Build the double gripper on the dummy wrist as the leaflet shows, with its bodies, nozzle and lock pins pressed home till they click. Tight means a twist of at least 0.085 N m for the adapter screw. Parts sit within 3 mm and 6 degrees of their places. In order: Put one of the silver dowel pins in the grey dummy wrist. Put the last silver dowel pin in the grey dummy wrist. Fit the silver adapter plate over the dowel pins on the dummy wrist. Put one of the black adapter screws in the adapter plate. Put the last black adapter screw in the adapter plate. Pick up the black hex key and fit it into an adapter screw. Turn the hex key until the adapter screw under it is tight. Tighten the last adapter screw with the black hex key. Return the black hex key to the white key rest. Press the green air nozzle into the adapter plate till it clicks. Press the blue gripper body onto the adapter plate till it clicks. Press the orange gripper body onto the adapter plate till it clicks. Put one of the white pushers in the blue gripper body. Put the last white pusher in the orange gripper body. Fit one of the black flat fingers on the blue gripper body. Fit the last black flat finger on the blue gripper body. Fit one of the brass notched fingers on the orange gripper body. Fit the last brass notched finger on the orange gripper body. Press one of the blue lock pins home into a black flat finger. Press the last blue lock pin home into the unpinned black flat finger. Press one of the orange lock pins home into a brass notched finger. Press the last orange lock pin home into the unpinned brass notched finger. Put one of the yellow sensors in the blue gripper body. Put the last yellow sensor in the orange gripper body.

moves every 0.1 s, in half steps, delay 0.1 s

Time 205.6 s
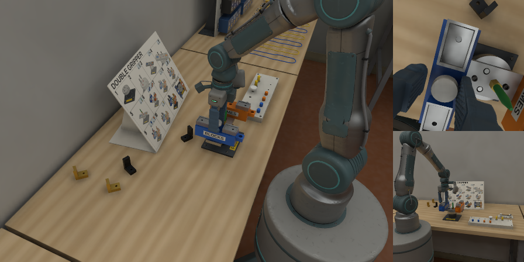C543 R523676452501600500539500592039e574550402

R502480498
R502472498
R502468500
R507450513
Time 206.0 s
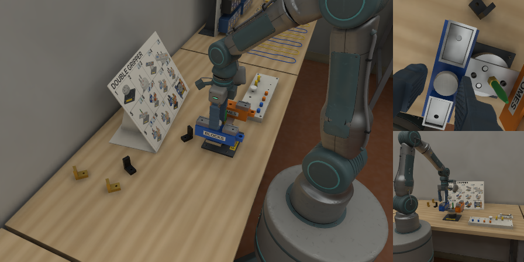C543 R523671452501600500539500592039e577550400

R515434528
R531436553
R543450577498498500500
R549472593
